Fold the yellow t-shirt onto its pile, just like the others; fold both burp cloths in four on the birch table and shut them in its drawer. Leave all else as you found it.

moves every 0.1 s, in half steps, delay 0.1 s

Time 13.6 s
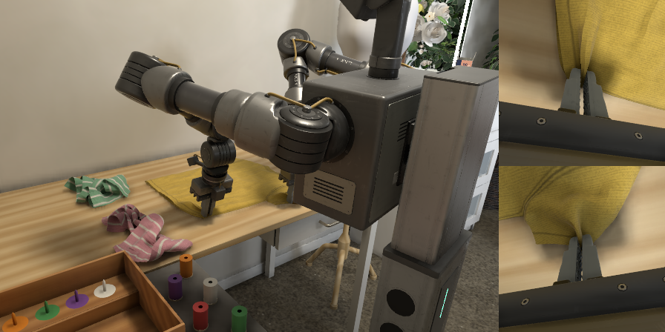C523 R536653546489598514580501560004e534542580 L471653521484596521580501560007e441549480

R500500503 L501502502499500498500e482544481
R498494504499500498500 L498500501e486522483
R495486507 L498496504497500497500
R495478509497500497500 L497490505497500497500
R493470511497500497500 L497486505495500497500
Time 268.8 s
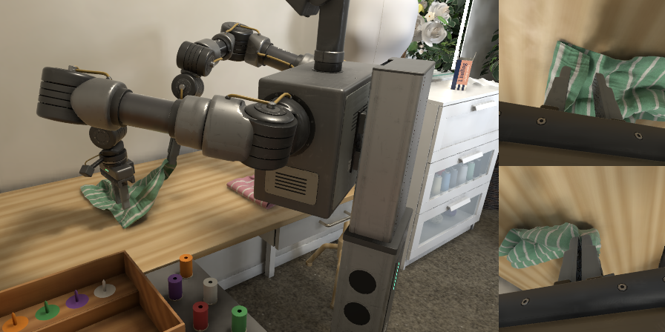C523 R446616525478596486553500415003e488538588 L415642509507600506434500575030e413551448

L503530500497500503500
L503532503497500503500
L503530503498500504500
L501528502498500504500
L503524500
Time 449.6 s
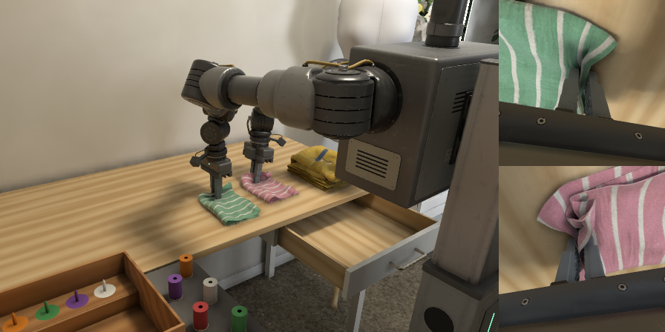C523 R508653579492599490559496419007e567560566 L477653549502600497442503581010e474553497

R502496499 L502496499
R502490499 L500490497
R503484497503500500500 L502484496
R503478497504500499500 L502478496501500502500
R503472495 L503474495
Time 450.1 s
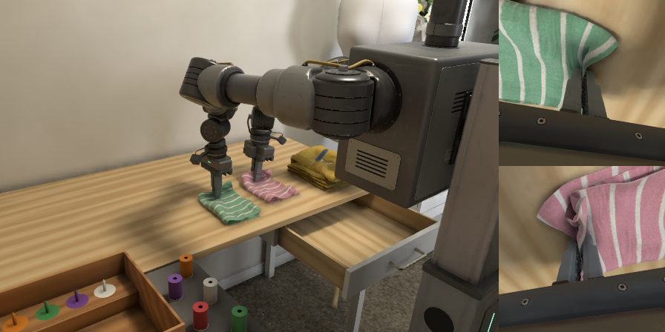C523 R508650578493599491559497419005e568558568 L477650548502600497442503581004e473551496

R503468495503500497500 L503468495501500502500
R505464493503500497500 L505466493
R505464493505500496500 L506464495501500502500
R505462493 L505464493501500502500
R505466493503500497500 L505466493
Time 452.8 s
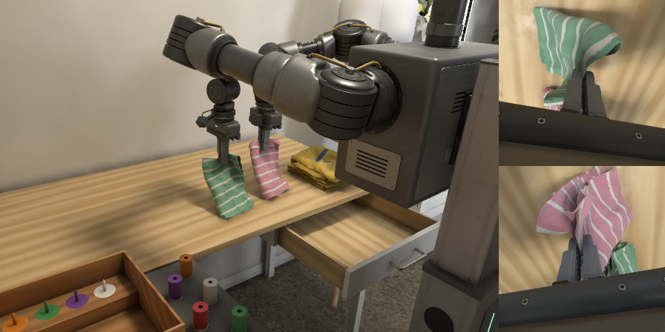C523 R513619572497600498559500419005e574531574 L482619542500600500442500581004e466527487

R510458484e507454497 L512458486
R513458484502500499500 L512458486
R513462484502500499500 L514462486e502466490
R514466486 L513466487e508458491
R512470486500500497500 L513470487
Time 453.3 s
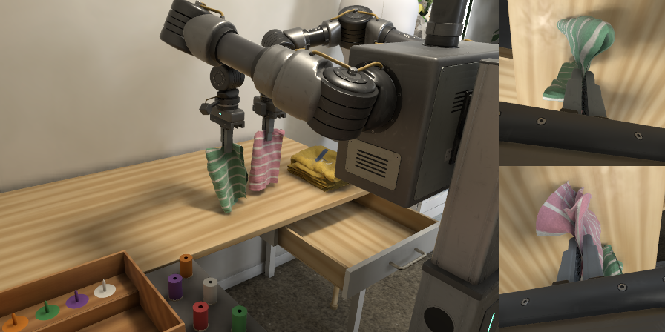C523 R516609568499600499559500419005e576522574 L485609539500600500442500581004e466518484

R511472488e506470495 L511472488
R508478488e505470493 L510478490
R508482488e506472495 L508482491
R508486491 L508486491
R508488494 L506488495
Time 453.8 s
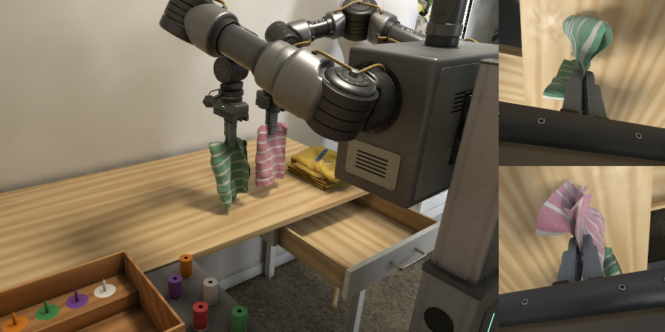C523 R519604566500600500559500419005e577516573 L488604536500600500442500581004e466514482

R505492496 L505492496
hold
hold
R499500498502500499500
R500500500
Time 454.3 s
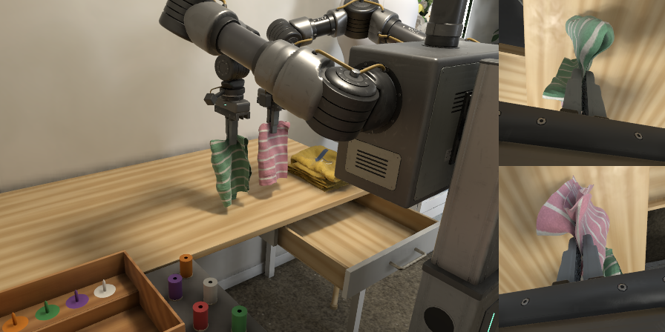C523 R519603565500600500559500419005e578515573 L488603536500600500442500581004e466513482

hold
hold
hold
hold
hold
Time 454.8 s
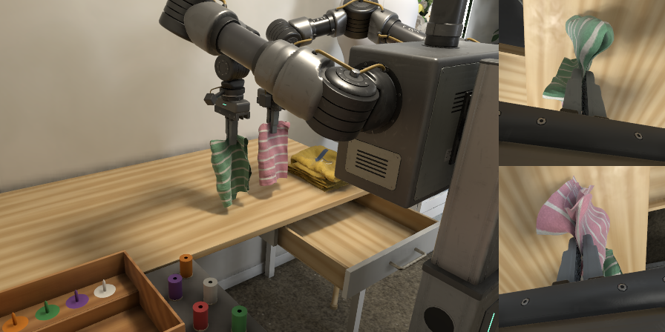C523 R519603565500600500559500419005e578515572 L488603536500600500442500581004e466513482

hold
hold
hold
hold
hold
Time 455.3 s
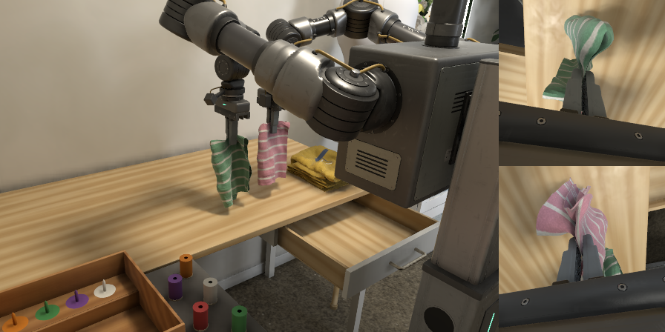C523 R519603565500600500559500419005e578515572 L488603536500600500442500581004e466513482

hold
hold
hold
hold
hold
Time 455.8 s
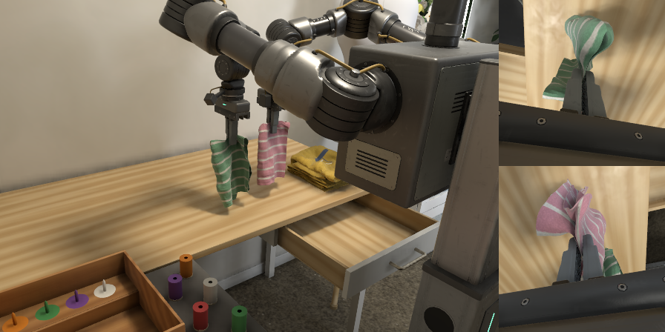C523 R519603565500600500559500419005e578515572 L488603536500600500442500581004e466513482

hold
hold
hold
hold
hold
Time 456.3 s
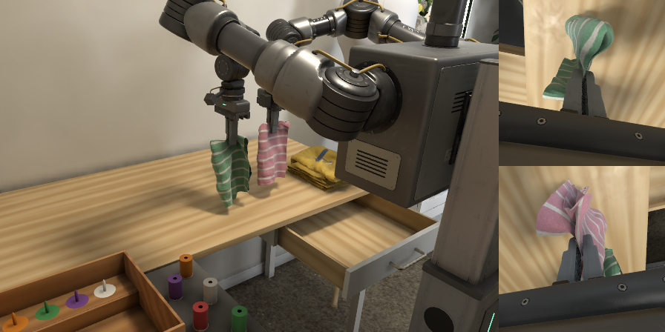C523 R519603565500600500559500419005e578515572 L488603536500600500442500581004e466513482

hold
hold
B498500500
B490500498
B478500495
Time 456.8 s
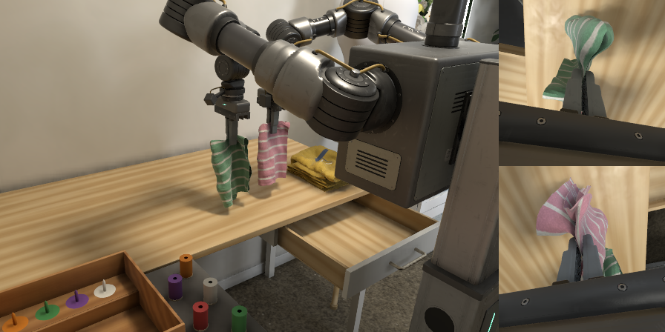C523 R520604565501600500559500419005e579515571 L489604535501600500442501581004e467513481

B465500491
B454501488
L506494495501500502500 B444501486
B437501486
B434501486
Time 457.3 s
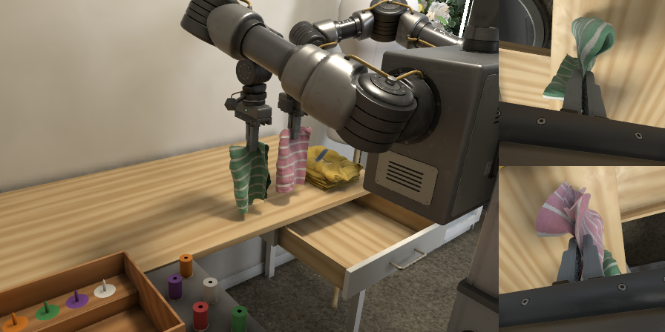C523 R540603548500600500555500417005e598515552 L508603520500600500445500584004e484513467

B435501485
B438501486
B443501487
B451501488
B462500492
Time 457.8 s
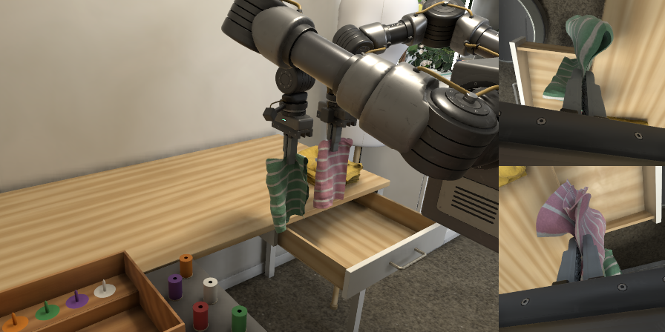C523 R564603525500600500551500414005e622515527 L530603499500600500450500586004e503513448

B473500495
B486500497
hold
hold
hold
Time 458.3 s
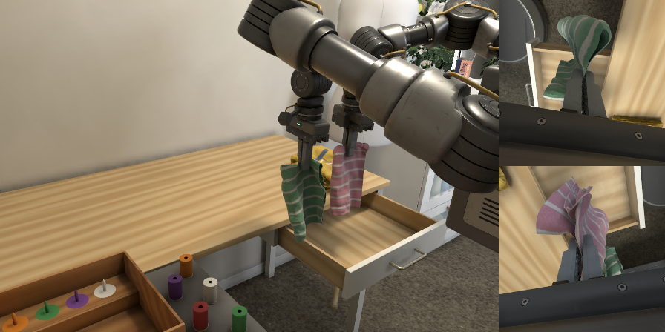C523 R568603520500600500550500413005e627515521 L534603494500600500451500587004e507513443

hold
hold
hold
hold
hold
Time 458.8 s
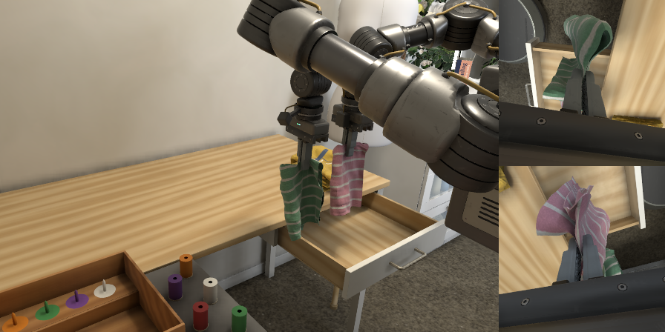C523 R568603520500600500550500413005e627515521 L534603494500600500451500587004e507513443

hold
hold
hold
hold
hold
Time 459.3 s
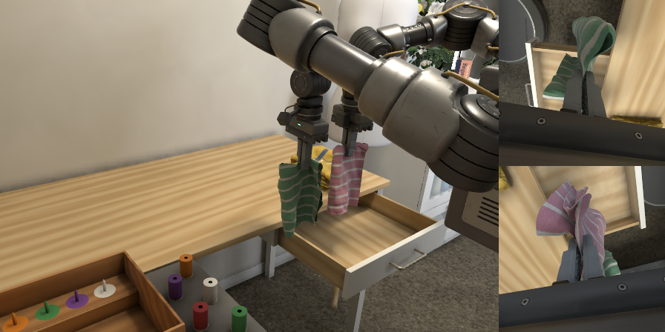C523 R568603520500600500550500413005e627515521 L534603494500600500451500587004e507513443

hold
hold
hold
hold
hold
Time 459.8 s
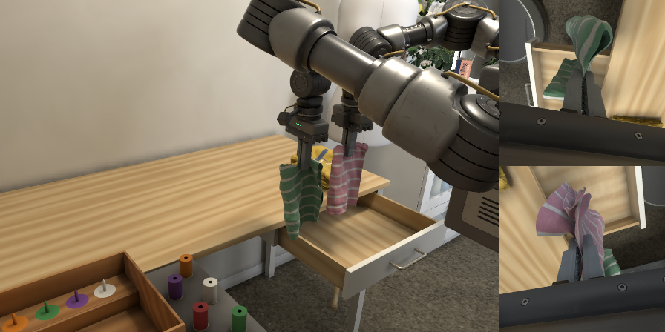C523 R568603520500600500550500413005e627515521 L534603494500600500451500587004e507513443

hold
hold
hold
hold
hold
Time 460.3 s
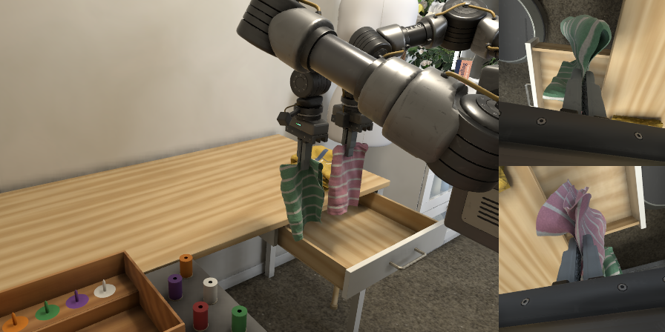C523 R568603520500600500550500413005e627515521 L534603494500600500451500587004e507513443

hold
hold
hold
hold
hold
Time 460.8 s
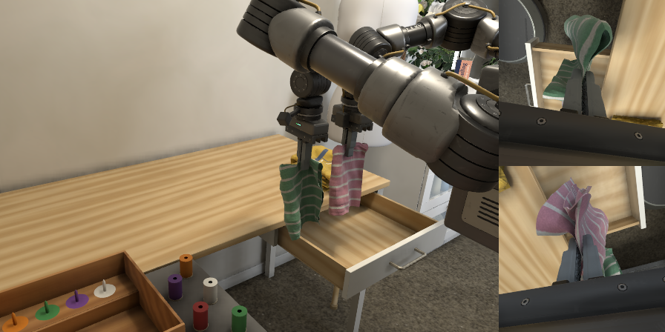C523 R568603520500600500550500413005e627515521 L534603494500600500451500587004e507513443

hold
R520498497 L517498496
R540496496 L535496492
R563496493500498500500 L554496487500498500500
R576494493 L566494486
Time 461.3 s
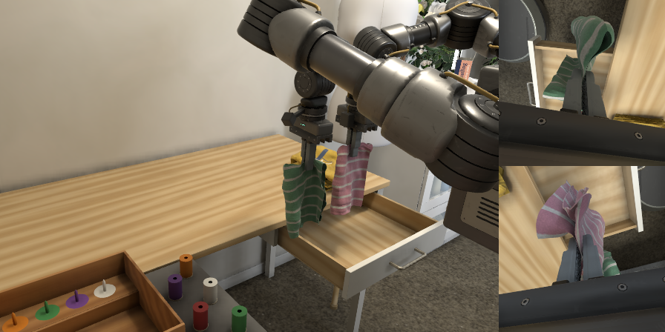C523 R574603519500600500550500413005e633514525 L540603493500600500450500587004e509513444

R587496490 L575494481
R591494489500498500500 L579496480500498500500
R597496487 L584496477
R603496484500496500500e587486528 L588498476500496500500
R603498482 L590498474
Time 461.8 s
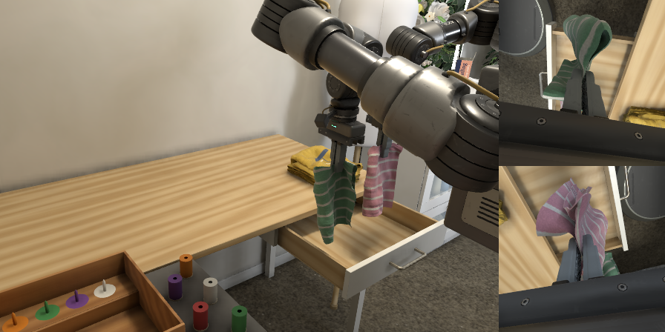C523 R596602517500600501552501414005e652512533 L559602488500600500449500586004e515512450

R603500482499496498500 L591500473e549494532
R598502478 L587502471499498498500e551494531
R593506479499496498500 L582506471499496498500
R585510478 L574508471
R578512479499496498500 L570512472500496500500
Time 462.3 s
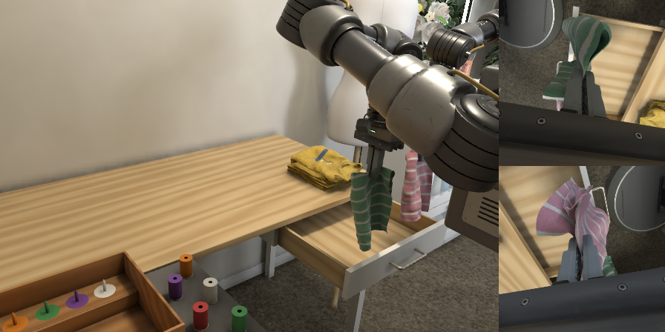C523 R620603512500600500554500416005e670512537 L579603482500600500446500584004e527512458

R568514479 L562516476500496500500
R561518480500496500500 L555518476500496500500
R552522482500496500500 L545520479499496498500
R543524483 L539524482
R533526487499498498500 L532528485500496500500
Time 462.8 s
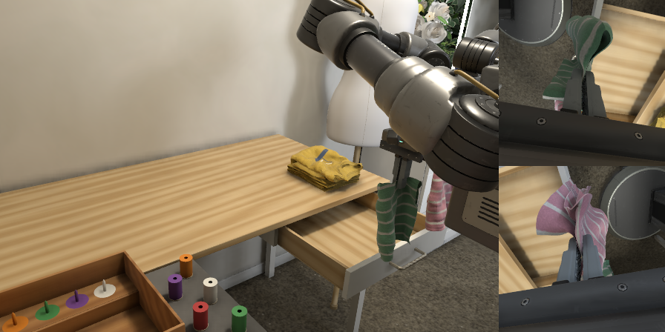C523 R634607508500600500557500418005e680515539 L592607477500600500444500583004e536515464

R527528489499498498500e509516505 L526528487
R521530491499496498500 L518530491500496500500
R515530493500496500500 L514530492
R509528495 L509530495
R506528495500498500500 L507528497500498500500
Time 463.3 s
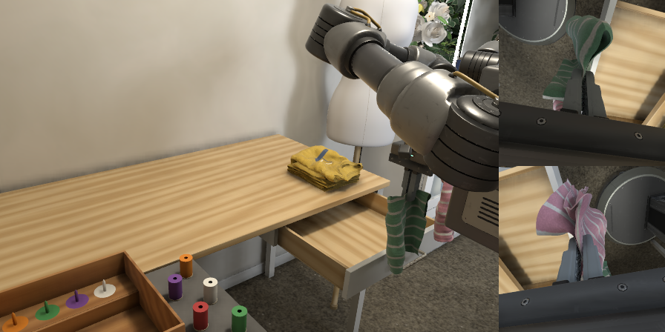C523 R639614506500600500558500419005e681521541 L596614474500600500442500581004e541521467

R504526499500498500500 L504526499
R503524500 L502524499500498500500
R500520500500498500500 L500520500502498499500
R498518501 L497516503
R490514510 L490514510
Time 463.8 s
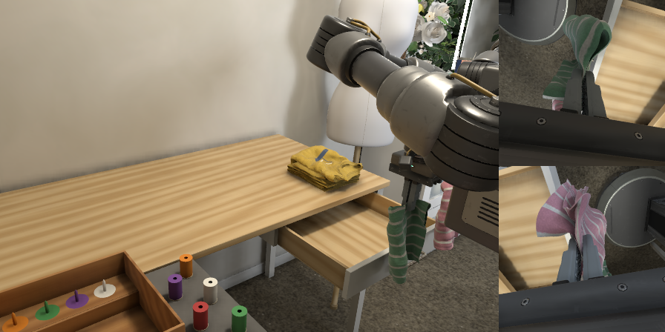C523 R639620506500600500560500420005e680526542 L597620475500600500440500580004e542526469

R483512524 L482512522e490506498
R477512532 L477512532e489502496
R475514536 L473512537
R472514538 L470514539
R468514541 L468516541
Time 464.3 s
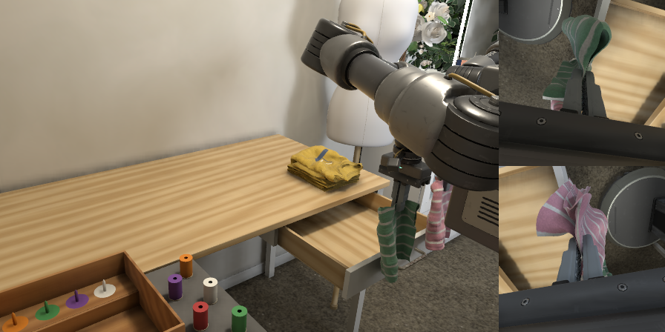C523 R634623513500600499560499420005e680529543 L592623482500600500440500580004e538527468

R467518545501500502500 L467520542
R465522546 L467522545
R465524549e483514501 L466524547
R465528549e477514500 L465526549
R465532549 L463532550
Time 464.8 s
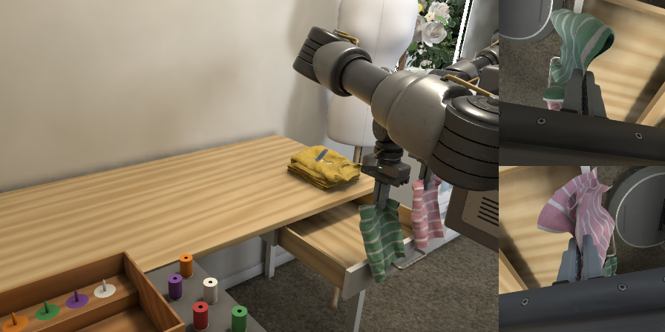C523 R626629524500600500560500420005e676533543 L583629493500600500440500580004e535532467

R467532545 L467534545
R478522530 L478524530
L490510513
R498500501
hold
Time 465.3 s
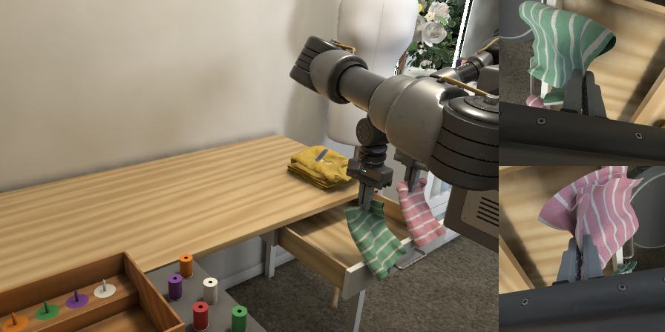C523 R621633530500600500560500420005e673536543 L579633499500600500440500580004e534535467

hold
hold
R497506505 L497504505
R493510511 L493510511
R490516513 L490516513
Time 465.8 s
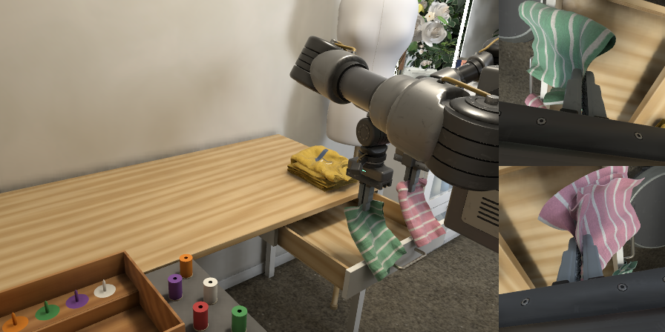C523 R620634531500600500560500420005e673537543 L578634500500600500440500580004e534536467

R487518516 L487520516
R485522517 L487522518501500502500
R487522518503500500500 L485524520
R486524521 L485526520
R486526521 L485528522e507514505
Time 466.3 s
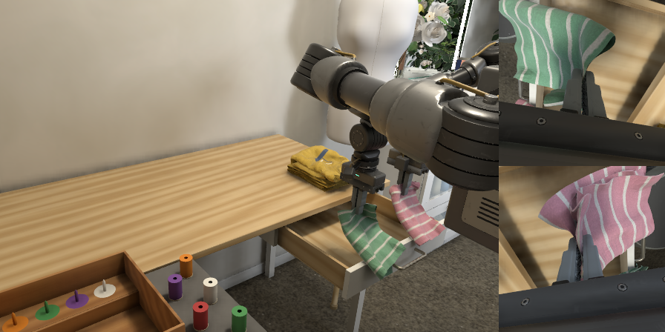C523 R617639535500600501560501420005e670540543 L575640504500600500440499580004e535540468

R483530521501500502500 L485530522501500502500
R485532520 L485534522
R487536518501500502500 L485538520
R485536520 L485538520504500502500
R487538518504500502500 L485540520
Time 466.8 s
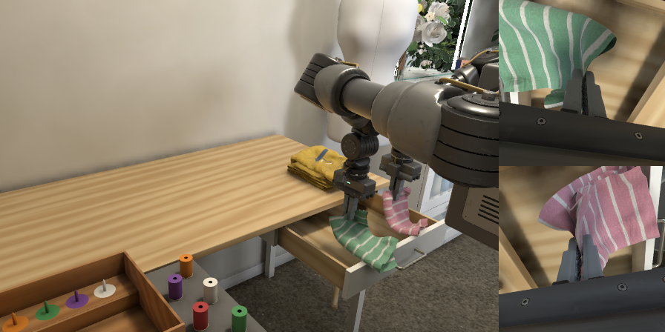C523 R613647540499600501560502420005e666546543 L571648509499600501440498580004e538546469

R487538518 L485540520504500502500
R487538518504500502500 L485540520504498502500
R485536520503500503500 L485536522504500502500
R483536521503500503500 L482536522504500505500
R483532524505500503500 L480530526505500503500
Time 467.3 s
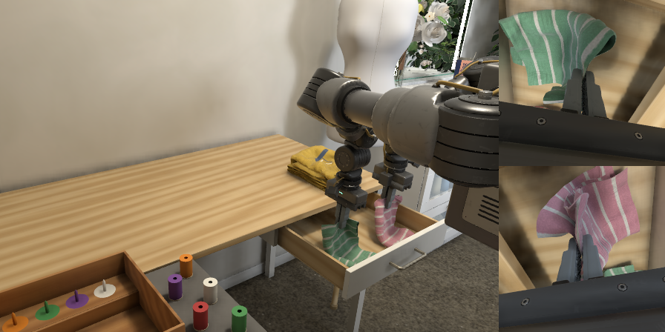C523 R610656545497600503560504420005e663553542 L567657514497600504440495580004e540553470

R482528525 L481526528
R482522525505500503500 L478522528504500502500e507530499
R482518525e481510495 L480518526504500502500
R483516524503500503500 L480514526503500503500
R482512525503500503500 L480508526503500503500
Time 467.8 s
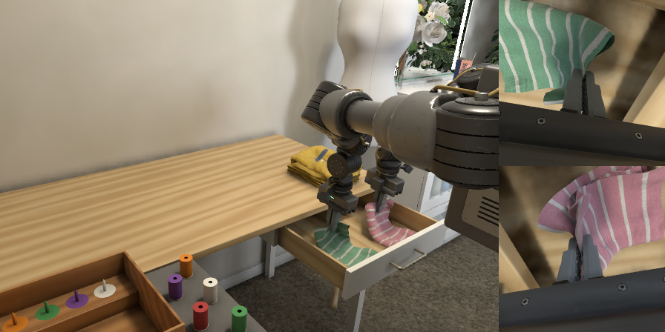C523 R606662551495600506560508420005e658556540 L562663521495600507440491580004e543559470

R483510521504500502500 L483506524503500503500
R488508520 L486504521e509520498
R487506516 L487504518503500500500
R492508509501500502500 L490508510
R495510504 L495510504
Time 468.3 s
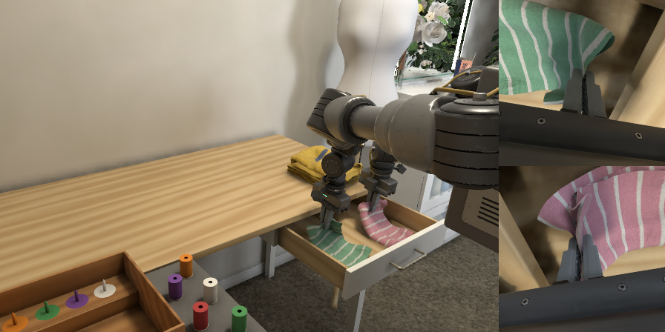C523 R602664555494600508560510420005e655559539 L559664525494599508441490580004e546563470

R503514500 L502514499
R502518499 L503516497
R503520497 L502520499
R500520497 L500522497
R502520499 L500522497
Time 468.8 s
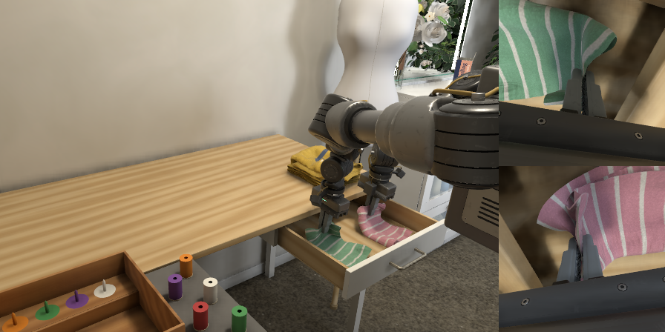C523 R603668555494599508559510420005e655562538 L559668525494599509441490580004e547566470

R500520497 L503520497
R503518497 L502516499
R500514497 L502514499
hold
L502504499
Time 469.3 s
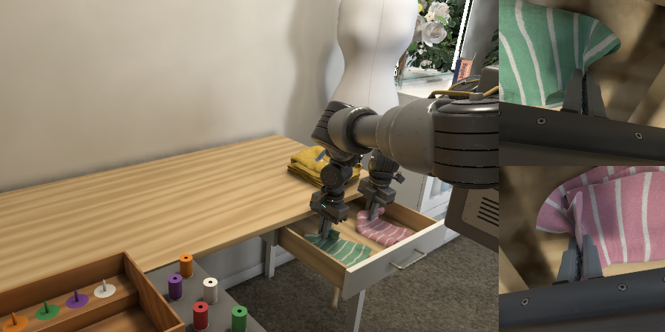C523 R603672554494599508560510420005e654565538 L559672525494599509441490580004e549569469

R500500500 L500500500
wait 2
R498500501 L498500501501500502504
R497500503501500502505 L497500503501500502506
R495500504504500502500 L497500505503500503500
R497500505504500502510 L497500505503500503506
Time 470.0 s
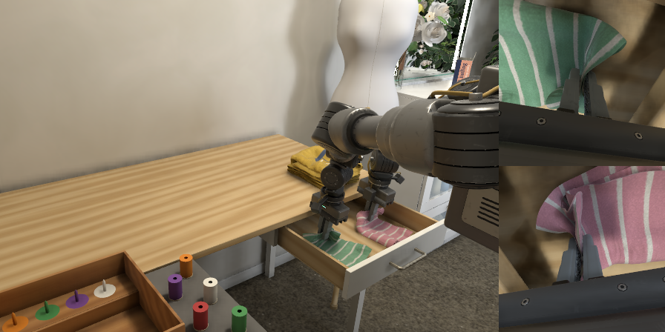C523 R602672555493599509559511420005e654565538 L559672525493599509441489580009e549569469

R497500505504500502500 L497498505504500502500
R497500505503500503505 L495498504504500502505
R497498505503500503500 L494498505
R498496504503500503500 L497498505503500503500
R498488501 L500490503501500502500
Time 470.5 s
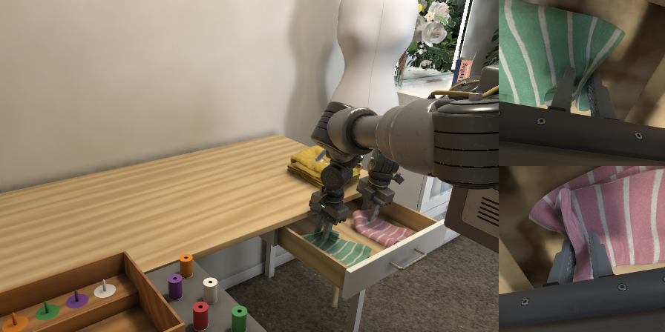C523 R601672556491599512559515421021e655565538 L558672526491599512441485579020e549569469

R500476500500500500500 L502476499
R503464497499500498500 L502464496499500498500
R505456496499500498504e505464509 L503458495497500497504
R507454492497500497500 L508454494
R508450491497500497506 L511450491496500498506
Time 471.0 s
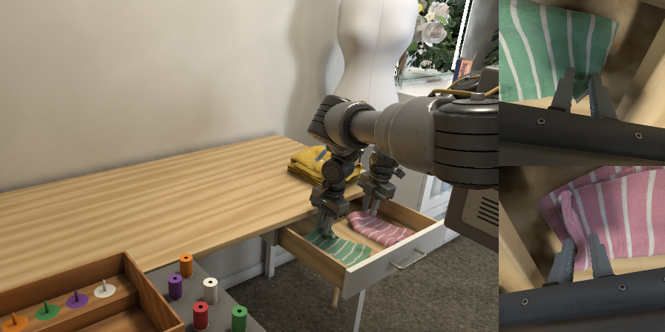C523 R602665556491599511559514421021e657558539 L559665526492599511441486579024e545563470

R512452490496500498500 L515450490
R514452489496500498500 L517454489496500498500
R517458486 L520458487497500497500
R517462483497500497503 L522462485497500497503
R520470484497500497500 L520470484496500498500
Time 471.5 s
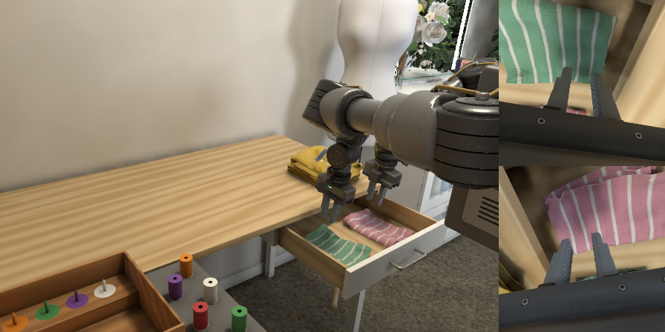C523 R605654553493599509559511420030e661551542 L563654524493599509441489580029e541555470

R519476485496500498500 L523476484496500498500
R517482486496500498500 L520482487
R512486490 L517486489499500498500
R507492492 L511494494
hold
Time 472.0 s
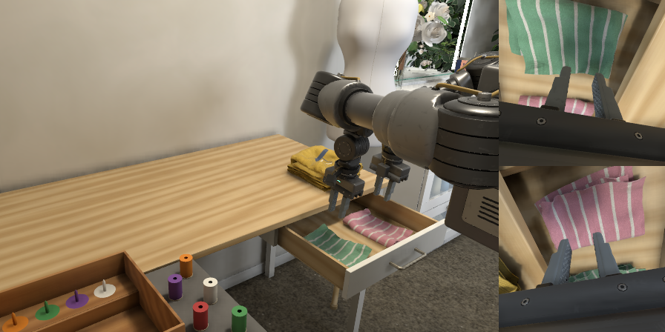C523 R609649550494600507560509420030e665548542 L567649520495600507441491580029e541552470

hold
hold
L498490494
R500500500 L496478488499500498500
L491468482496500498500
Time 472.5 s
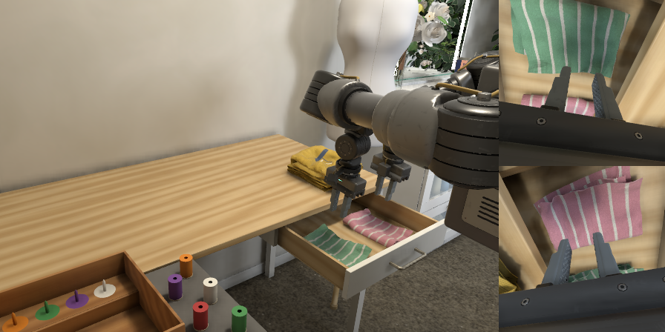C523 R609649550495600507560509420030e665548542 L567648519495600507441491580029e540551470

L488464476
L488462469496500498500
L486460463497500497500
L483460457496500495500
L482464453495500497500
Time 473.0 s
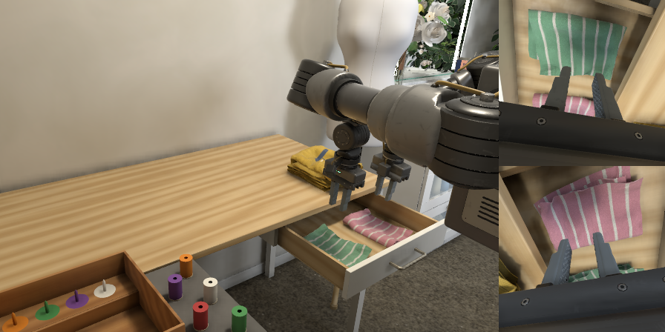C523 R609649550495600507560509420030e665548542 L564639512497600505440495580029e531545466

L483470450e461462480
L486474450496500498500e467456481
L487480449496500498500
L487484452495500497500
L487488459
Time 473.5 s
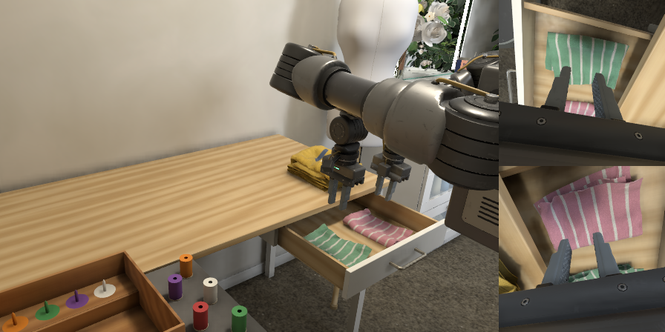C523 R609649550495600507560509420030e665548542 L561633500499600501440498580029e522538461

L489492468
L494496479
hold
L502500499
hold
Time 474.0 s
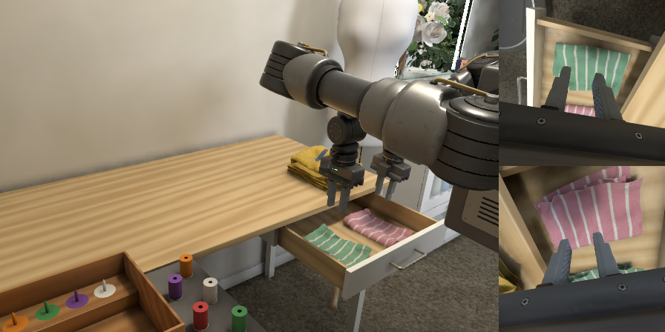C523 R609649550495600507560509420030e665548542 L559632496500600501440499580029e518537459

hold
L508506501499500498500
L520512502497500497497
L531518503496500498500
L537522504496500498500
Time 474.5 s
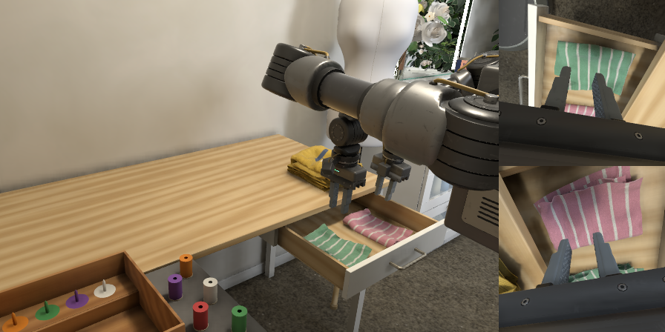C523 R609649550495600507560509420030e665548542 L562634496501600499440501580026e520539460

L541528506496500498496
L543532506497500497493
L545538505496500495500
L545542505495500497496
L547550504495500497500
